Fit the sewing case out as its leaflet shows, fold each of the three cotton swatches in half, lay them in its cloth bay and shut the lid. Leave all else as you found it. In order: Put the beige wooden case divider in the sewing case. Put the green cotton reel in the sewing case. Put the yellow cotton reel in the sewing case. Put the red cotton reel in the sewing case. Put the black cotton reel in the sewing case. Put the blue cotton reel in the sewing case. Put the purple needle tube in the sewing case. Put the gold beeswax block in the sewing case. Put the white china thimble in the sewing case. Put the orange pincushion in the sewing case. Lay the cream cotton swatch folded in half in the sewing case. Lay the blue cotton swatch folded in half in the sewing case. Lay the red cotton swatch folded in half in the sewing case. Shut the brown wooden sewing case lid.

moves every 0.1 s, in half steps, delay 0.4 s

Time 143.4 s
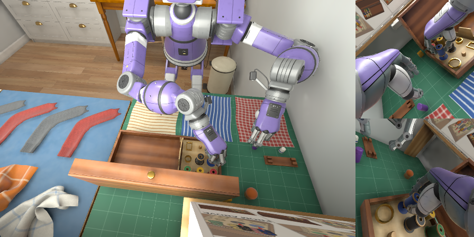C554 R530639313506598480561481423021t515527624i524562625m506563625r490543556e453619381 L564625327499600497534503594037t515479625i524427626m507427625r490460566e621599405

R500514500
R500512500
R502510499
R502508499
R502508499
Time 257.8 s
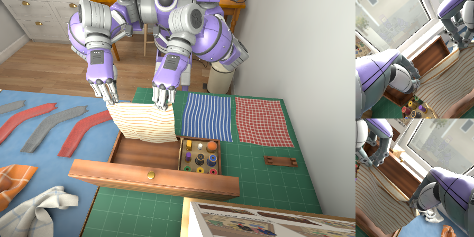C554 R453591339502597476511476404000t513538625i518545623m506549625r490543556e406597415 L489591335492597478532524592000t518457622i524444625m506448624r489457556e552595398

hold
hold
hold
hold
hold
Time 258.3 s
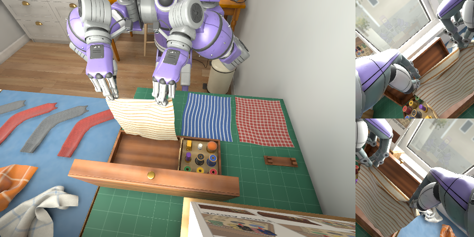C554 R453589340502597476511476404000t513538625i518545623m506549625r490543556e406596415 L489590336492597478532524592000t518457622i524444625m506448624r489457556e553594398

hold
hold
hold
hold
R496508500 L496506500
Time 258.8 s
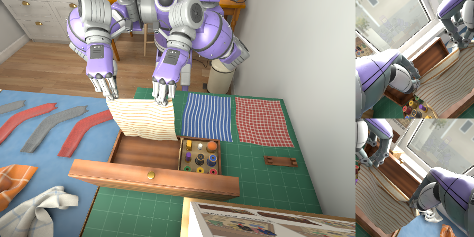C554 R453589340502597476511476404000t513538625i518545623m506549625r490543556e406596415 L489590336492597478532524592000t518457622i524444625m506448624r489457556e553594398

R490516499 L493514500
R490522495 L491524494
R492526488 L492528488
R493528478 L496528479
R494526473 L497524473
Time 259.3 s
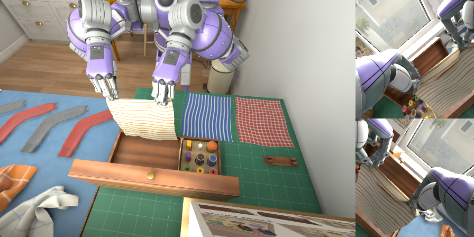C554 R452591340502597476511476404000t513538625i518545623m506549625r490543556e405597415 L488591336492597478532524592000t518457622i524444625m506448624r489457556e552595398

R498522471 L498524471498500501500
R498524471497500499500 L498524471
R496526472 L498526471
R496526472497500499500 L496526472497500499500
R496526472 L496526472496500500500
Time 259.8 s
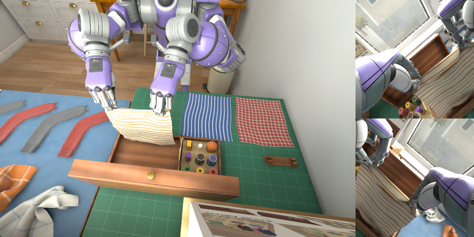C554 R450597334503597476511476404000t513538625i518545623m506549625r490543556e405600415 L486598330492597477532524592000t518457622i524444625m506448623r489457556e551598398

R496526472497500499500 L499526472
R497526473496500500500 L499526472497500502500
R497526473 L497526473
R496526472497502499500 L497524473
R496526472497500499500 L497526473497500502500
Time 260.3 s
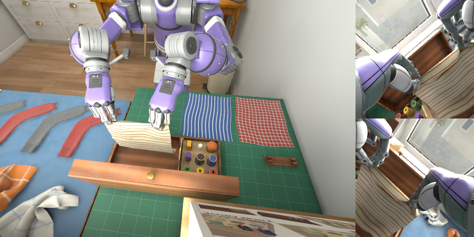C554 R449604327503597474511474404000t513538625i518545623m506549625r490543556e408603415 L485604322492597476532526591000t518457622i524444625m506448623r489457556e548601398

R497528473497500499500 L499528472
R497526473496500500500 L499528472496500500500
R497526473 L497526473
R494528473497500499500 L497526473
R494528473497500499500 L497526473498500501500
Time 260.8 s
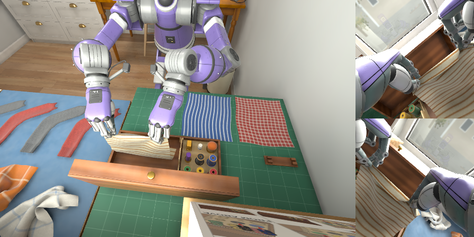C554 R449611319503596472511472405000t513538625i518545623m506549625r490543556e410605414 L485612315490596474532528591000t518457622i524444625m506448623r489457556e546603398

R497526473 L497526473497500502500
R498526475 L497528473
R497528473497500499500 L497528473
R495528474 L496528476
R496528479 L498528478
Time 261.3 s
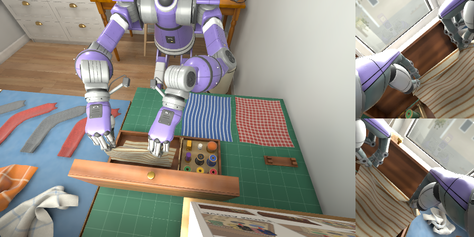C554 R448618312503595470511470405000t513538625i518544623m506549625r490543556e414606413 L484618308490595472532530590000t518457622i524444625m506448623r489457556e542605398

R500526496503500501500 L501526494503500498500
R501526513508502502500 L501524513508500497500
R502522525510502501500 L503522527509500496500e517508504
R504520528511500502500 L504522528509500496500
R504522528513500501500 L504522528511500495500
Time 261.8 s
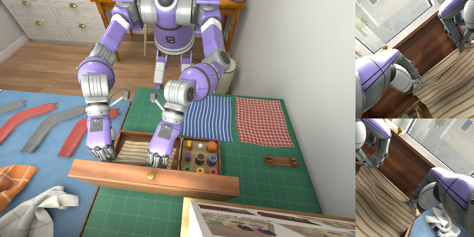C554 R447626307504595470511470405000t513538625i518544623m506549625r490543556e418607412 L483626303490596472532529590000t518457622i524444625m506448623r489457556e537605398

R504524528513500501500e487506506 L504524528512500497500
R502524529513500501500 L502522529512500497500
R502524529513500501500 L502524529511500495500
R503524527512500500500 L503524527511500495500
R502526525510500501500 L504526524509500496500
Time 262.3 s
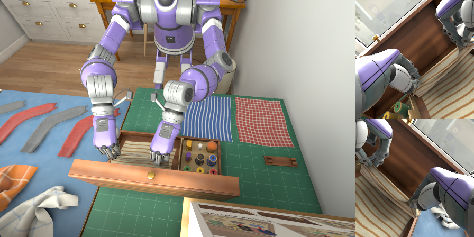C554 R448632314502598480511480403000t513538625i518544623m506549625r490543556e415610414 L484632310493598481533520592000t518457622i524444625m506448623r489457556e541608399

R502524522508500502500 L502524522508500497500
R502524522508500502500 L502522522508500497500
R502518518508500502500 L504518517508500497500
R500512512 L502512511
R500506504 L502508506
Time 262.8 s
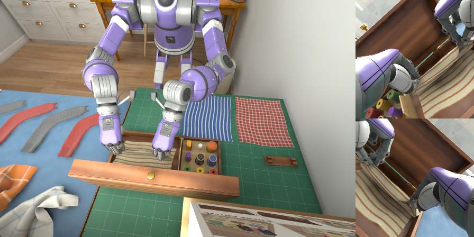C554 R449638322501599489511489401000t513538625i518544623m506549625r490543556e413613416 L485638317497599490533511594000t518457622i524444625m506448623r489457556e543611400

hold
R500500500502500499500
hold
hold
hold
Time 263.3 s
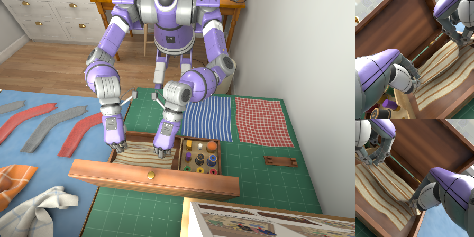C554 R449641324500600492511492401000t513538625i518544623m506549625r490543556e412614417 L485641320498600493533507594000t518457622i524444625m506448623r489457556e544613400

R500494496498500501500 L498492494498500501500
R498486489496500500500 L500484488497500502500
R499476484492500498500 L499476484492500503500
R499470479489500498500 L499472479491500504500
R498470478487500499500 L499468477489500505500
R496472476487500499500 L499468477487500506500
